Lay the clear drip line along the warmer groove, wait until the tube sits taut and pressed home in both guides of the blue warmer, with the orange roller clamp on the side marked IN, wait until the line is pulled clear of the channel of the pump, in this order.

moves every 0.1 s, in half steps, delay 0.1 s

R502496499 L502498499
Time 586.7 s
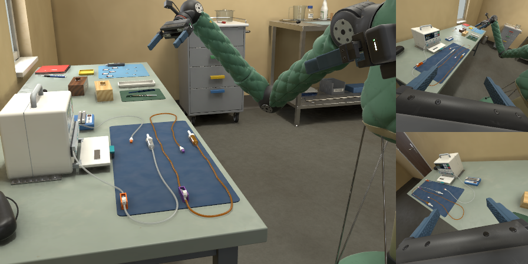C519 R471543608452550428422513561110e581606670 L554528414451538578585500553110e660603359

R500498496 L496500502
R497502493502500499491 L487504504499498498492
R487510486504498500500 L465512510496496497500
R478520477506498499491 L443520516494494496486
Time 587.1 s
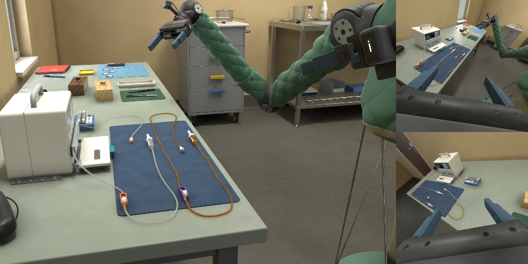C519 R469545607453551428421512561101e580605671 L550529415450540577584500554102e658603360

R467528469510496498500 L423528524492492493500
R462532463512496497491 L411532527491490491492
R461532461512496497500 L403536529491490491500e427490519
R461534461510496498491 L401536529489490492492e423490524
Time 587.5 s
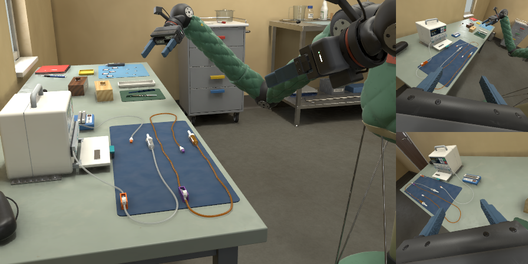C519 R462551601456557431420510559083e577602672 L534535420449546572581499558086e649601361

R460534462511496499500 L401534529489490492500e423488525
R461534461513496498491 L403534529489490492492e425484525
R461532461513496498500 L401538529489488492500e424484527
R461532461512496497491 L402536527489488492492e425482529
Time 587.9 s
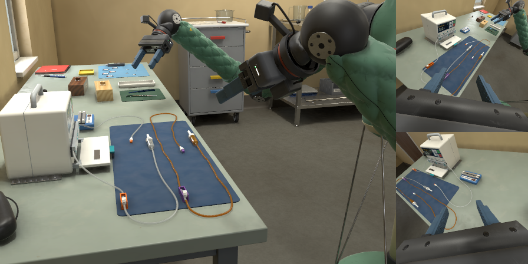C519 R452560592459564435418506557065e569593674 L510544427447555565576498564070e630597367

R460532462510496498500 L402534527489488492500e425480533
R459534460511496499491 L399534530489490492492e422478537
R460534462511496499500 L401534529489490492500e423478539
R462532463512496497491 L403536529489488492492
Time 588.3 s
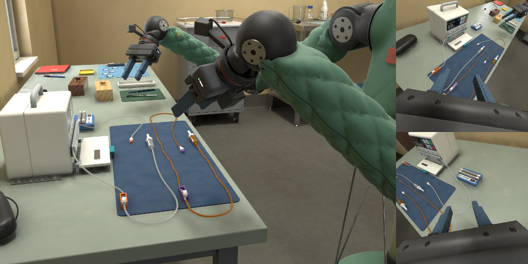C519 R443568584463570439416504555047e561585675 L489552433447563557572498570054e615592373

R460532462512496497500 L403536529489488492500
R461532461511498499492 L405534528490490494492
R465532464511498499500 L402532527490490494500
R469532468508498498500e454492469 L402532527489488492492
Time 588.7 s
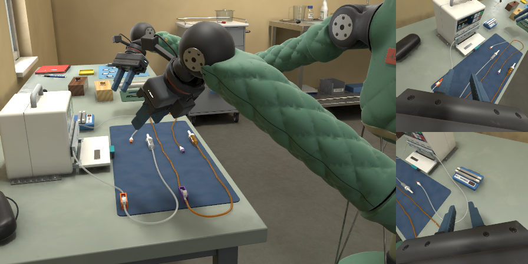C519 R434576576466576444415501553030e552576673 L468560439448570548567498575038e601586382

R474534473506498499500e463512464 L403534529489488492500
R482538476504498500500e474522468 L409538528491490491500
R489538481 L420542527493492495500
R493536486 L435544522494492496500
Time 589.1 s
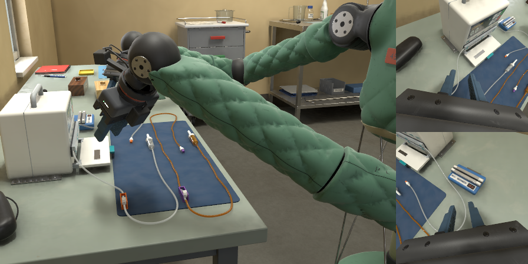C519 R429585571468578446414500552030e547578669 L448569445449576540562499579030e587580392

R498532487 L455548517
R498530487 L473546513497498499497e479510539
R498522490 L486538509
R499514494 L494526505
